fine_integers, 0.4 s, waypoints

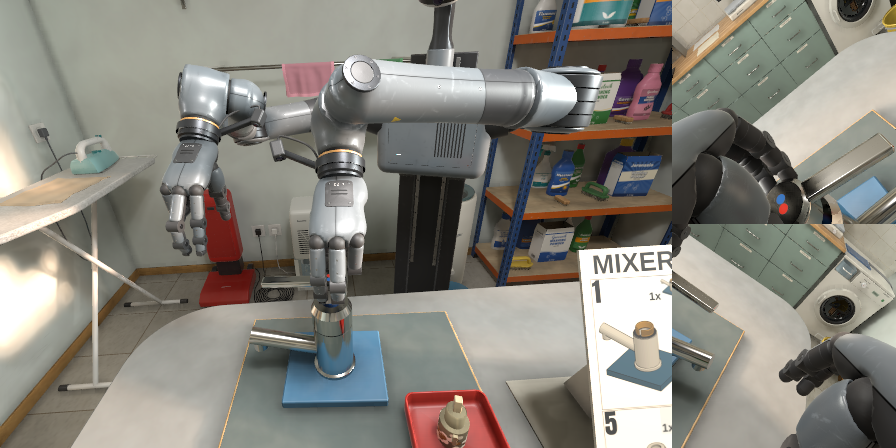R 635 -287 218, 0 0 -100, 97 22 0, 94, tips 17 -9 123, 29 102 125, 6 102 125, -13 40 66. L 672 -67 189, 3 -1 -100, -94 -35 -3, 37, tips 17 -17 124, 26 -71 125, 6 -71 124, -14 -43 57. Base. Camera 985 70 453, -82 -33 -46, -35 94 -4
63461,-28668,21752,-19560,-24572,73,9377,1714,-851,12327,2862,10178,12488,560,10174,12486,-1312,4041,6649,67159,-6738,18884,-25696,17890,-535,3740,1685,-1671,12377,2567,-7067,12503,560,-7055,12434,-1355,-4285,5670,0,0,0

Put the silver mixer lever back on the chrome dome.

63455,-28660,21763,-19561,-24574,75,9381,1727,-854,12352,2820,10176,12489,560,10196,12484,-1320,4026,6640,67179,-6747,17555,-25702,17889,-547,2282,1920,-3668,11981,2481,-6003,12269,560,-6173,12170,-1342,-4246,5668,3,0,3
